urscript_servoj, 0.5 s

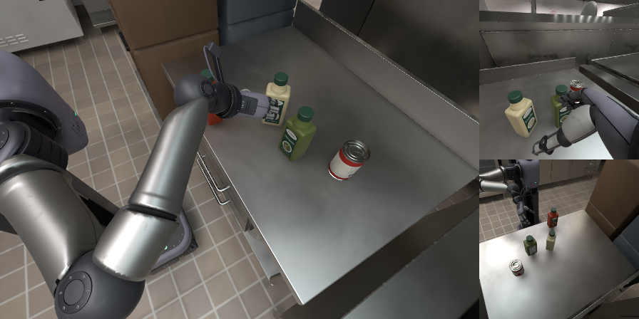R joints 98 77 95 125 58 62 -63, 530 -187 1126, 46 58 -68, 73 -67 -7, 78, tips 13 -6 104, 17 84 105, 3 85 105, -10 85 102. Torso joints 803. Camera 296 -507 1495, 27 45 -85, 87 -49 2
servoj([1.7045, 1.3380, 1.6641, 2.1745, 1.0162, 1.0815, -1.1043])
rq_move(7)
set_thumb([0.013, -0.006, 0.104])
set_index([0.017, 0.084, 0.105])
set_middle([0.003, 0.085, 0.105])
set_ring([-0.010, 0.085, 0.102])
set_torso([0.803])

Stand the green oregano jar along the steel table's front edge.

servoj([1.8149, 1.0797, 1.6296, 1.8831, 0.9711, 1.5131, -1.0522])
set_thumb([0.012, -0.006, 0.104])
set_index([0.018, 0.084, 0.105])
set_middle([0.003, 0.084, 0.105])
